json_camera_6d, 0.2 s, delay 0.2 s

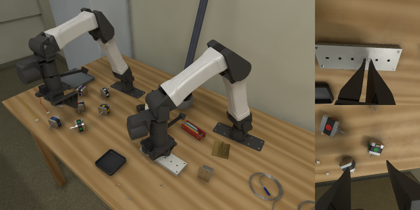R -352 -9 901, 1 84 55, 81 31 -50, 75. L 37 173 810, 1 80 60, 66 44 -60, 9. Camera 676, -1 -78 -62
{"right": {"position": [-0.352, -0.009, 0.901], "rotation": [0.584, -0.451, 0.675, 0.812, 0.310, -0.495], "gripper": 0.075}, "left": {"position": [0.037, 0.173, 0.810], "rotation": [0.747, -0.401, 0.529, 0.664, 0.443, -0.602], "gripper": 0.009}}

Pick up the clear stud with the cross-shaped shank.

{"right": {"position": [-0.352, -0.009, 0.901], "rotation": [0.584, -0.451, 0.675, 0.812, 0.310, -0.495], "gripper": 0.075}, "left": {"position": [0.072, 0.198, 0.773], "rotation": [0.917, -0.348, 0.195, 0.365, 0.534, -0.763], "gripper": 0.000}}
